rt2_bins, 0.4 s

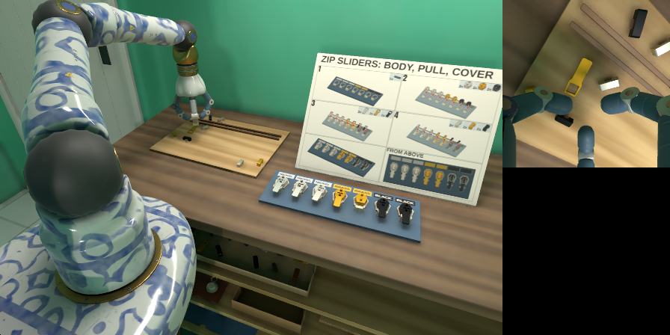R 600 172 49, 0 -1 -100, 9 -100 1, 33, tips 0 -24 132, 21 12 133, -22 12 132. Base. Camera -166 -344 496, 76 33 -57, 39 -92 -2

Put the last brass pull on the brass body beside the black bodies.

0 131 136 126 129 127 131 195 128 128 128 128 128 128 128 128 128 128 128 128
